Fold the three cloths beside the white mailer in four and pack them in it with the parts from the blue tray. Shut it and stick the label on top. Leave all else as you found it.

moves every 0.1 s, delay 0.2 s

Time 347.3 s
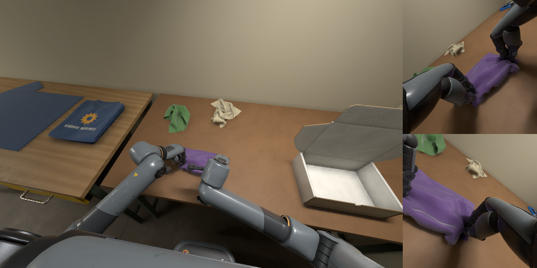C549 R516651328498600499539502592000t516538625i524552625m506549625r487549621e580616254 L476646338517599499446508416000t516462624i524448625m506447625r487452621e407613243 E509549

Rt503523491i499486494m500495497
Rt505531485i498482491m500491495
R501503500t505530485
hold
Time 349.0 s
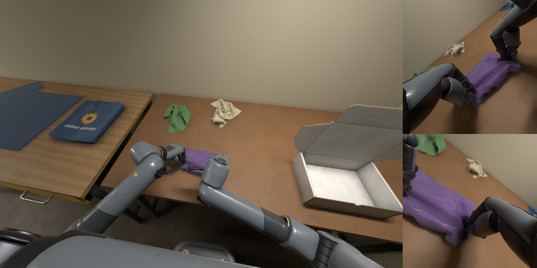C549 R516651328498600499539502592000t515544623i524549624m506549625r487548621e580616254 L476646338517599499446508416000t516462624i524448625m506447625r487452621e407613243 E509549

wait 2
R502498501500498500500 L501496501500499500500
R503491502501497501500 L501491502500498500500
R505483504502495502500 L502486503499497501500
R506477505502494502500i499482492 L503482503499496501500
R507475506503493502500 L505480504500497501500
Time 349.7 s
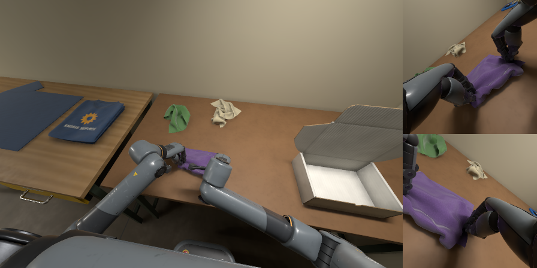C549 R517647328497600500535501594000t515544623i524549624m506549625r487548621e582615253 L476643338516599499449508414000t516462624i524448625m506447625r487452621e407614244 E509549

R508475507504493502500 L507480505501497500500
R510476508505492502500t502498500i500502500m500502499r500504500e517490502 L509481506502497499500
R512477509505493501500e518489501 L510481506502498499500
R513478509505493501500i500502500r500503500e517490500 L511481506502498499500
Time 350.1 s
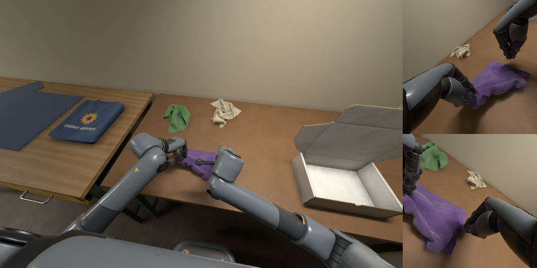C549 R521636332494600506523496597000t515542624i524550625m506550625r487550621e589612254 L479634341517599502453509412000t516462624i524448625m506447625r487452621e410615248 E509549

R513478509505493501500t503515495i499492497m500496498e517490498 L512481507502497499500
R514479509505492501500t503514495i499492497m500496498 L513481507502497499500
R514479509504492501500t502504499i500497499m500499500 L514480507502498499500
R514479509504494501500t501500499i500499499m500499500 L513480507502498499500
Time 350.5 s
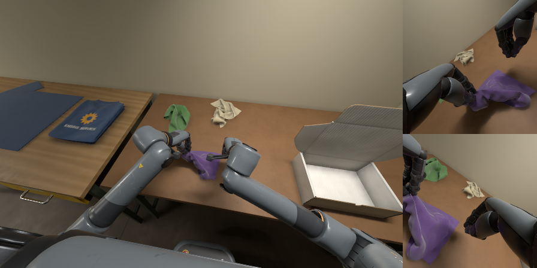C549 R525627336491599512513490599000t515544623i524551625m506551624r487552621e596607253 L484626344518598505457512411000t516462624i524448625m506447625r487452621e414616254 E509549

R514478509504495501500i500500499m500499500 L513480506502497499500
R513478508503495501500t501502499i500499500m500500499 L513479506502497499500
R514479507502496501500t501503499i500499500 L513478506502498499500
R514479507502496501500 L513478506502498499500
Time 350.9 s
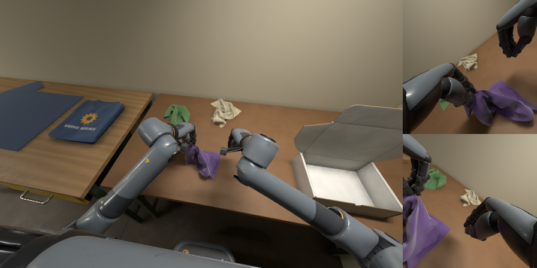C549 R531618340489598516505485599000t516542623i524552625m506551624r487552621e602603252 L490617347519598508460515410000t516462624i524448625m506447625r487452621e418617261 E509549

R514479508502496501500m500499500 L513478506502498499500
R515478507503496500500e513486500 L514478506502497499500
R514479507503496500500 L513478506502497499500
R512483506502497501500 L511482504502498499500
